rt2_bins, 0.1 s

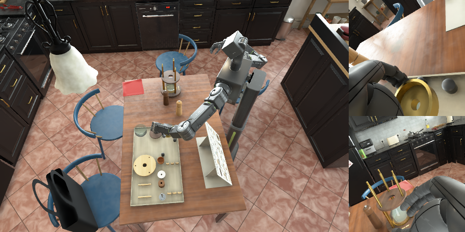R 301 -341 394, 8 86 -50, 100 -9 0, 27, tips 13 20 105, 18 59 106, 3 59 106, -11 60 102, -23 61 92. L 360 384 98, 0 1 -100, 31 95 0, 59, tips 13 -3 105, 20 -75 105, 6 -74 105, -8 -34 48, -18 -34 44. Base. Camera -83 1112 1516, 27 -52 -81, -89 -46 0

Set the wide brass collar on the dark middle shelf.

0 128 128 128 128 128 128 169 128 128 128 128 128 128 128 128 128 128 128 128 128 128 128 133 118 143 128 128 134 115 128 128 128 128 128 128 128 128 128 128 128 128 128 128 128 128 128 128
